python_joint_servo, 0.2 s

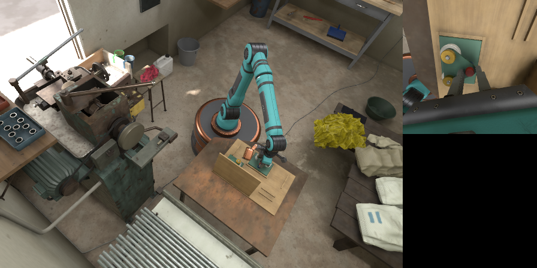R joints -45 1 108 0 71 116, 480 415 874, 0 0 -100, 95 32 0, 28. Base. Camera 1303 383 2077, -52 -25 -82, -58 80 13
arm.servo_j([-0.780, 0.014, 1.885, 0.001, 1.239, 2.024])
arm.gripper.move(0.028)
base.move(0.000, 0.000, 0.000)

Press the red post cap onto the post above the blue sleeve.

arm.gripper.move(0.032)
